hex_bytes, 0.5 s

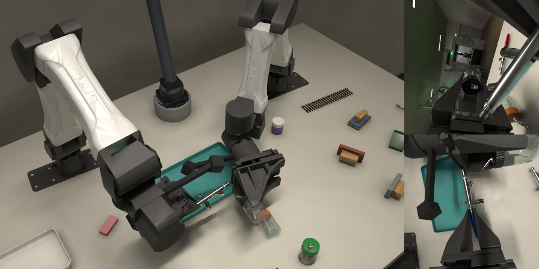R -21 649 465, 32 88 34, 54 12 -84, 10. L 87 629 444, 34 0 -94, -2 100 -1, 32. Camera 739, -1 70 71, 100 1 0

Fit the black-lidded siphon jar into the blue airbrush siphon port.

800800800800800800FE688482E76E7FF7E28F1B61
